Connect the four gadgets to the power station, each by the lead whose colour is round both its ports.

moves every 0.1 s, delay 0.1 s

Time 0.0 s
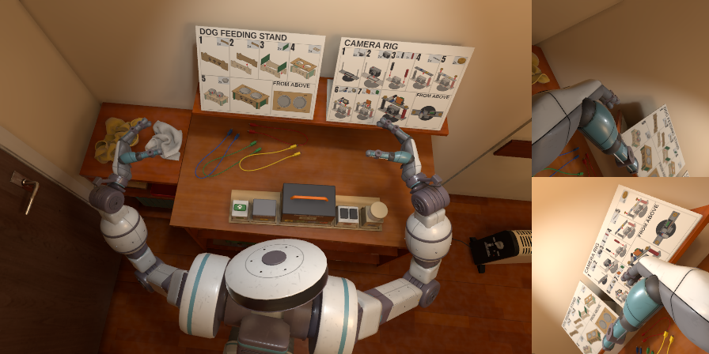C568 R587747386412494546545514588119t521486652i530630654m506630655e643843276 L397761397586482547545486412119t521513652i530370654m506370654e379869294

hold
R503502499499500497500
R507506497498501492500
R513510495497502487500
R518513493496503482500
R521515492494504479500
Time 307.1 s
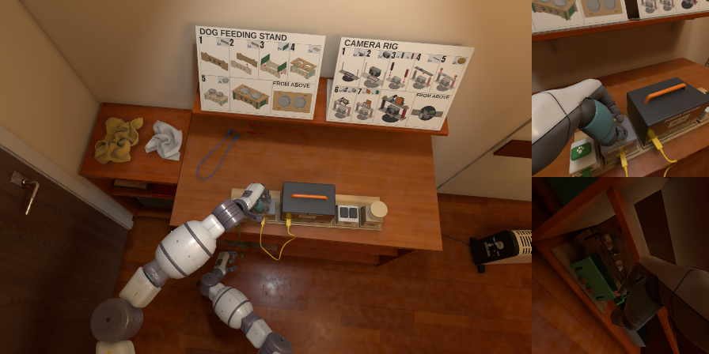C568 R455971320554584507502491600024t522528653i522589655m509554593e504880219 L496817354542591494487500401003t521459653i524425655m509446593e386774251

hold
hold
hold
hold
hold
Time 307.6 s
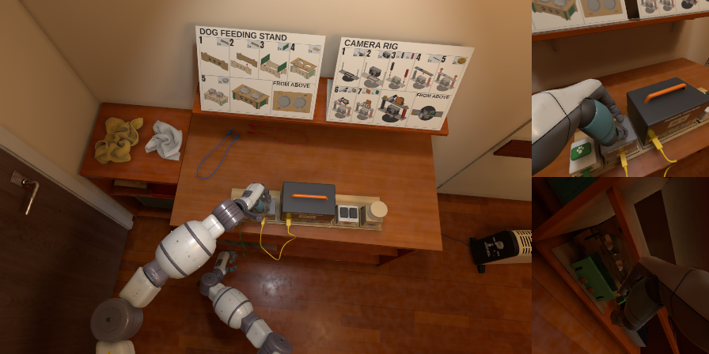C568 R455971320554584507502491600024t522528653i522589655m509554593e504880219 L496817354542591494487500401003t521459653i524425655m509446593e386774251

hold
hold
hold
hold
hold
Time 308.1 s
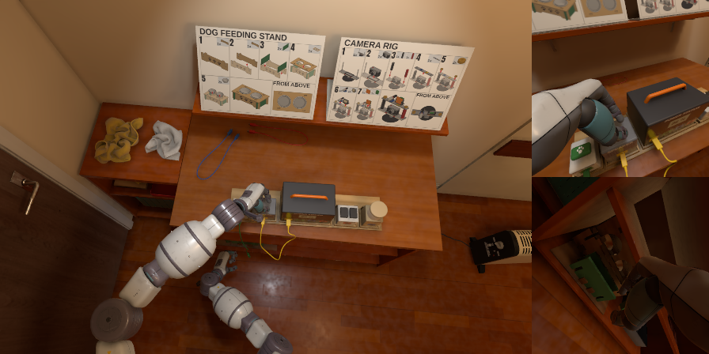C568 R455971320554584507502491600024t522528653i522589655m509554593e504880219 L496817354542591494487500401003t521459653i524425655m509446593e386774251

hold
hold
hold
hold
hold
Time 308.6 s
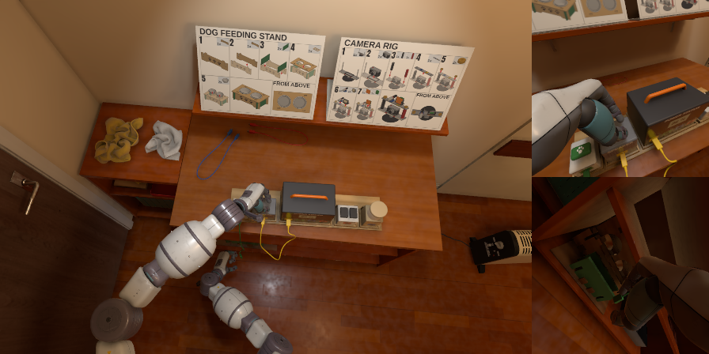C568 R455971320554584507502491600024t522528653i522589655m509554593e504880219 L496817354542591494487500401003t521459653i524425655m509446593e386774251

hold
hold
hold
hold
hold
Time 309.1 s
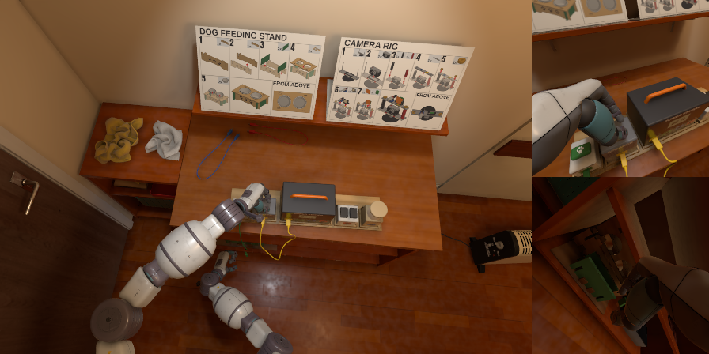C568 R455971320554584507502491600024t522528653i522589655m509554593e504880219 L496817354542591494487500401003t521459653i524425655m509446593e386774251

hold
hold
hold
hold
hold
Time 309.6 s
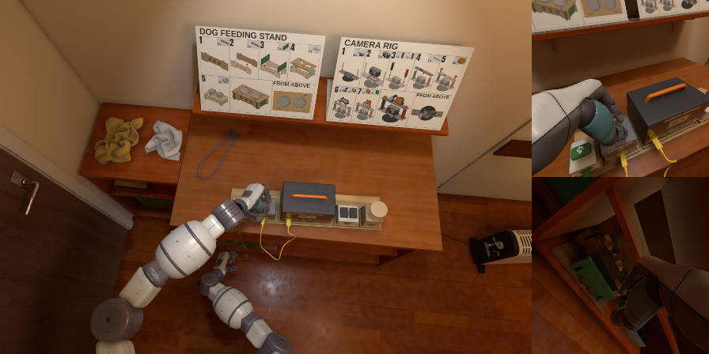C568 R455971320554584507502491600024t522528653i522589655m509554593e504880219 L496817354542591494487500401003t521459653i524425655m509446593e386774251

hold
hold
hold
hold
hold
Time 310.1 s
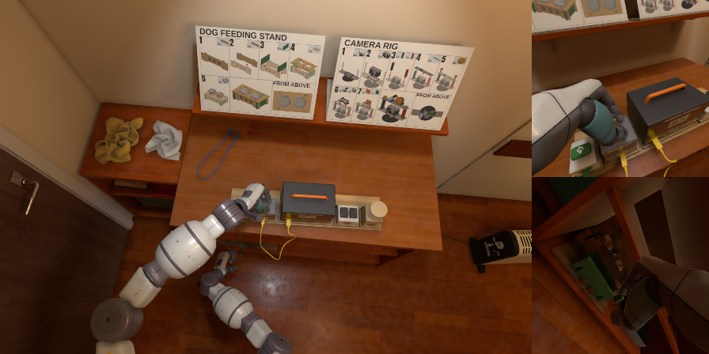C568 R455971320554584507502491600024t522528653i522589655m509554593e504880219 L496817354542591494487500401003t521459653i524425655m509446593e386774251

hold
hold
hold
hold
hold
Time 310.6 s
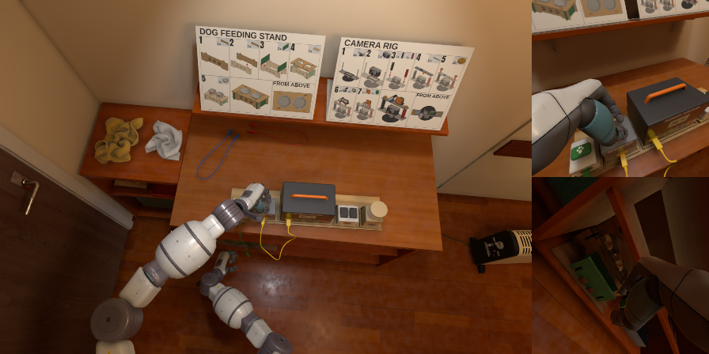C568 R455971320554584507502491600024t522528653i522589655m509554593e504880219 L496817354542591494487500401003t521459653i524425655m509446593e386774251

hold
hold
hold
hold
hold
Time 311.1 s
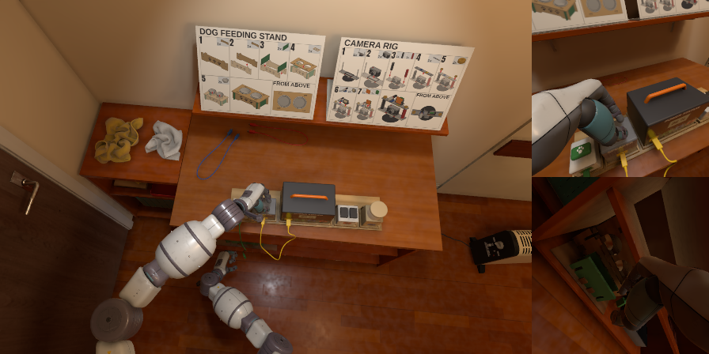C568 R455971320554584507502491600024t522528653i522589655m509554593e504880219 L496817354542591494487500401003t521459653i524425655m509446593e386774251

hold
hold
hold
hold
hold
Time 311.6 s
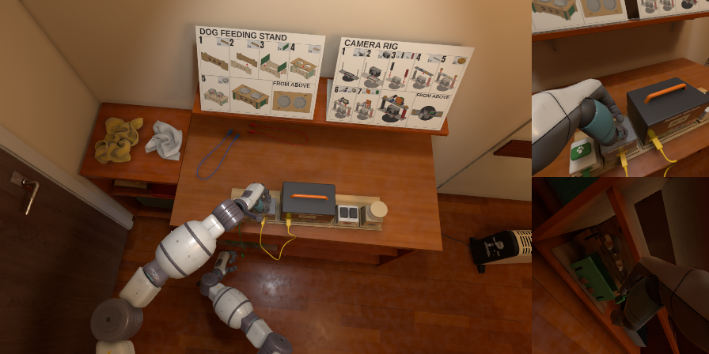C568 R455971320554584507502491600024t522528653i522589655m509554593e504880219 L496817354542591494487500401003t521459653i524425655m509446593e386774251

hold
hold
hold
hold
hold
